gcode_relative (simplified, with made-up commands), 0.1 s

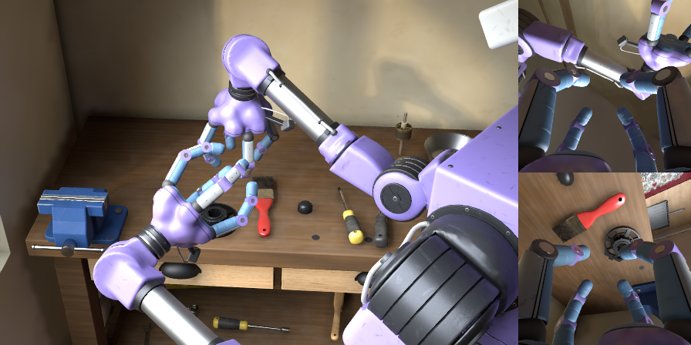R 733 -140 177, 17 -5 -98, 49 87 4, 70, tips 0 -45 179, 45 0 179, 0 45 178, -45 1 179. L 571 31 307, -8 -94 34, 70 -30 -65, 72, tips 0 45 179, 45 0 179, 0 -46 179, -45 0 178. Camera -190 772 1066, 56 -59 -58, -73 -69 0

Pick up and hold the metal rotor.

T1 G91 G1 X-8.6 Y-25.5 Z3.0 A-1.3 B-1.6 C2.1 S70.1
T2 G91 G1 X0.0 Y0.1 Z0.0 A0.0 B0.0 C0.0 S72.0
